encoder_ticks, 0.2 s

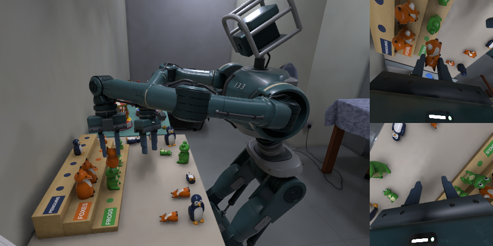R joints 96 18 -99 92 -78 69 -70, 448 29 118, -3 26 -97, 62 76 18, 50. L joints 103 19 -102 61 -82 100 -38, 568 167 189, -6 21 -98, -98 -19 2, 30. Torso joints 321. Base. Camera 443 837 558, -15 -91 -38, -99 15 3
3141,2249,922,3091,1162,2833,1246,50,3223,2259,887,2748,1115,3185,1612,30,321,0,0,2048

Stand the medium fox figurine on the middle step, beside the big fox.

3129,2273,918,3197,1135,2759,1468,50,3224,2195,894,2699,1067,3140,1409,20,321,0,0,2048
